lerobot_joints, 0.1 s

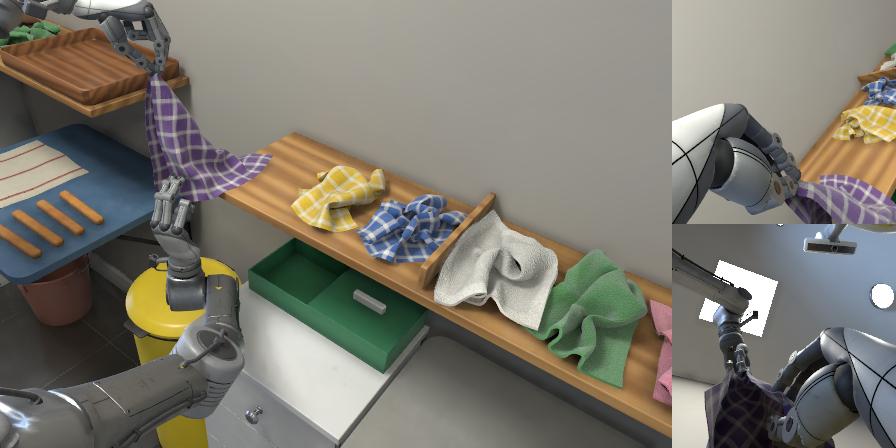R joints 56 -3 -69 39 -123 -107 152, 575 172 1091, 59 29 75, -68 -32 66, 19, tips 16 32 134, 26 68 135, 7 68 135, -11 43 71. L joints 65 71 -20 132 72 -84 50, 582 222 1301, 31 -13 -94, -87 36 -34, 0, tips 18 -47 133, 26 -57 135, 6 -55 134, -11 -46 61. Torso joints 726. Base. Camera 137 -571 1637, 62 51 -60, 67 -74 7
{"right_j1.pos": 55.9, "right_j2.pos": -3.3, "right_j3.pos": -69.4, "right_j4.pos": 39.1, "right_j5.pos": -122.8, "right_j6.pos": -106.7, "right_j7.pos": 152.5, "right_grip.pos": 19, "right_thumb_x.pos": 15.6, "right_thumb_y.pos": 32.5, "right_thumb_z.pos": 133.9, "right_index_x.pos": 25.5, "right_index_y.pos": 67.9, "right_index_z.pos": 135.3, "right_middle_x.pos": 6.8, "right_middle_y.pos": 68.1, "right_middle_z.pos": 135.2, "right_ring_x.pos": -10.8, "right_ring_y.pos": 43.3, "right_ring_z.pos": 70.9, "left_j1.pos": 64.8, "left_j2.pos": 70.7, "left_j3.pos": -19.9, "left_j4.pos": 132.0, "left_j5.pos": 72.2, "left_j6.pos": -83.8, "left_j7.pos": 49.5, "left_grip.pos": 0, "left_thumb_x.pos": 18.0, "left_thumb_y.pos": -46.7, "left_thumb_z.pos": 133.1, "left_index_x.pos": 26.1, "left_index_y.pos": -56.7, "left_index_z.pos": 135.0, "left_middle_x.pos": 6.4, "left_middle_y.pos": -55.1, "left_middle_z.pos": 133.6, "left_ring_x.pos": -10.9, "left_ring_y.pos": -46.3, "left_ring_z.pos": 60.5, "t1.pos": 726.1, "forward.pos": 0.0, "left.pos": 0.0, "turn_left.pos": 0.0}

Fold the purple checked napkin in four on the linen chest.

{"right_j1.pos": 55.6, "right_j2.pos": -3.3, "right_j3.pos": -69.8, "right_j4.pos": 38.8, "right_j5.pos": -122.7, "right_j6.pos": -107.2, "right_j7.pos": 152.6, "right_grip.pos": 12, "right_thumb_x.pos": 15.6, "right_thumb_y.pos": 34.5, "right_thumb_z.pos": 133.9, "right_index_x.pos": 25.5, "right_index_y.pos": 63.9, "right_index_z.pos": 135.3, "right_middle_x.pos": 6.8, "right_middle_y.pos": 63.1, "right_middle_z.pos": 135.2, "right_ring_x.pos": -10.9, "right_ring_y.pos": 43.9, "right_ring_z.pos": 70.3, "left_j1.pos": 64.9, "left_j2.pos": 70.7, "left_j3.pos": -19.9, "left_j4.pos": 131.9, "left_j5.pos": 72.3, "left_j6.pos": -83.9, "left_j7.pos": 49.5, "left_grip.pos": 0, "left_thumb_x.pos": 19.0, "left_thumb_y.pos": -63.7, "left_thumb_z.pos": 126.0, "left_index_x.pos": 22.9, "left_index_y.pos": -47.9, "left_index_z.pos": 131.0, "left_middle_x.pos": 5.8, "left_middle_y.pos": -48.2, "left_middle_z.pos": 130.1, "left_ring_x.pos": -10.9, "left_ring_y.pos": -45.8, "left_ring_z.pos": 60.5, "t1.pos": 725.4, "forward.pos": 0.1, "left.pos": 0.2, "turn_left.pos": 0.0}
